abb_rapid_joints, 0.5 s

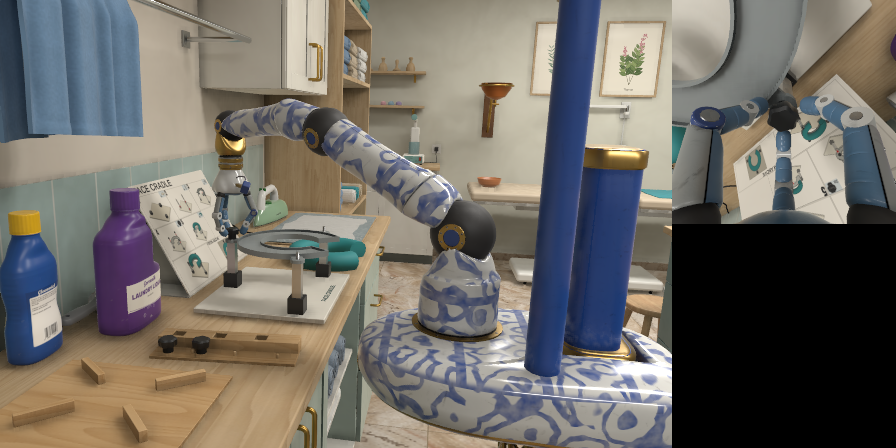R joints 23 56 -19 42 15 84 -48, 599 -311 162, 0 0 -100, 98 21 0, 39, tips 0 -27 147, 24 13 146, -24 13 147. Torso joints 590. Base. Camera 121 964 452, 16 -97 -20, -98 -17 2
MoveAbsJ [23.3,55.5,-18.6,42.2,15.4,83.7,-47.9], vmax, fine, tool0;
g_MoveTo 38.7;
Set_thumb [0.0,-27.1,146.8];
Set_index [24.1,13.4,146.2];
Set_middle [-23.9,13.3,147.1];
Set_torso [590.1];
Set_base [0.0,0.0,0.0];

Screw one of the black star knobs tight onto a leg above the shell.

MoveAbsJ [25.9,55.0,-11.3,41.9,9.3,83.4,-87.0], vmax, fine, tool0;
g_MoveTo 27.6;
Set_thumb [0.0,-22.1,146.8];
Set_index [20.1,11.4,147.2];
Set_middle [-17.3,10.0,146.1];
Set_base [0.0,-0.1,0.0];
